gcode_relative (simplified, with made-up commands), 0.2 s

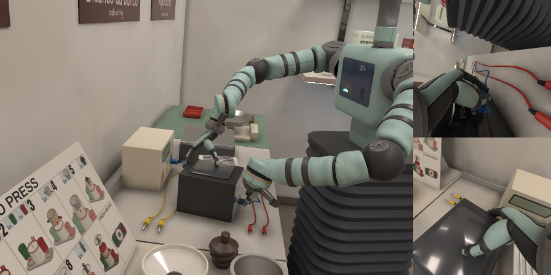R 565 62 123, -18 54 -82, 90 -26 -36, 81, tips 21 1 105, 20 102 97, 6 103 100. L 446 141 44, 28 -31 -91, 55 83 -11, 0, tips 16 -35 103, 18 -55 105, 6 -38 53. Base. Camera 760 1120 574, -17 -93 -31, -98 15 8

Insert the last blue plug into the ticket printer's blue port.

T1 G91 G1 X1.2 Y0.4 Z-0.3 A0.0 B0.0 C0.0 S73.4
T2 G91 G1 X0.2 Y-0.4 Z0.4
